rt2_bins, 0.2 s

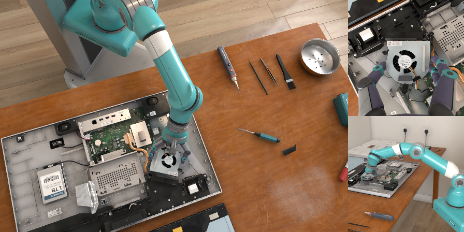R 509 -411 817, 12 -56 -82, -96 -28 5, 82, tips 0 -44 123, 10 55 123, -10 49 125. Camera 524 -562 1674, -7 31 -95, 90 43 8

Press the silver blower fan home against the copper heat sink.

0 131 127 125 128 129 129 94 128 128 128 128 128 128 128 128 128
